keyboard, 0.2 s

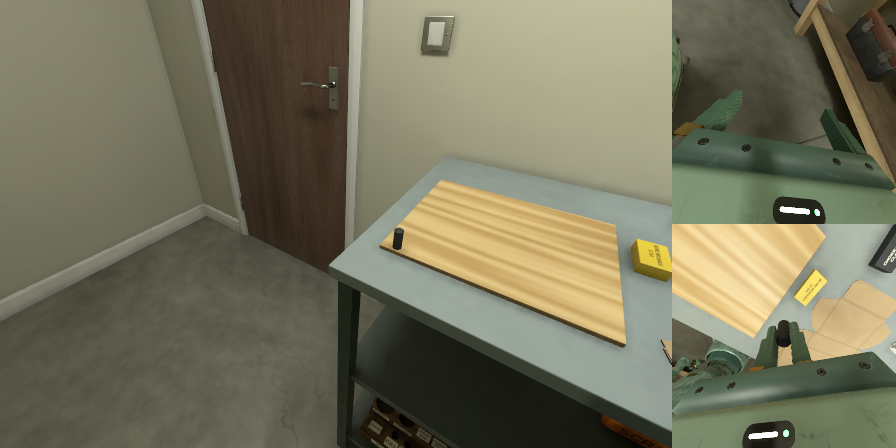R 514 150 413, 1 100 0, 97 -1 25, 17. L -284 855 -418, 29 51 -81, -82 -31 -48, 110. Base. Head -14 34. Camera 1238, 0 56 83, 100 0 0

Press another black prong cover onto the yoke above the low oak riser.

R> x17 B -6 -29 -2.5
